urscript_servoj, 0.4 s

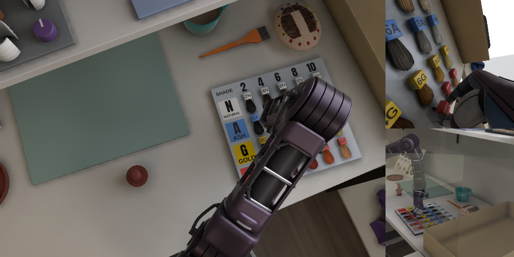R joints 1 121 -79 118 -98 56 -50, -1 -509 43, -39 32 -86, -63 -78 0, 8, tips 13 24 104, 13 52 105, 6 38 53, -8 35 47, -18 34 43. Torso joints 572. Base. Camera 126 -166 1130, 14 -19 -97, -81 -59 0
servoj([0.0125, 2.1151, -1.3854, 2.0662, -1.7100, 0.9737, -0.8764])
rq_move(230)
set_thumb([0.013, 0.024, 0.104])
set_index([0.013, 0.052, 0.105])
set_middle([0.006, 0.038, 0.053])
set_ring([-0.008, 0.035, 0.047])
set_little([-0.018, 0.034, 0.043])
set_torso([0.572])
set_base([0.000, 0.000, 0.0000])

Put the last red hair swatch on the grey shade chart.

servoj([0.0128, 2.1118, -1.3786, 2.0631, -1.7088, 0.9796, -0.8743])
rq_move(255)
set_thumb([0.014, 0.036, 0.101])
set_index([0.015, 0.040, 0.102])
set_base([0.000, 0.000, 0.0002])
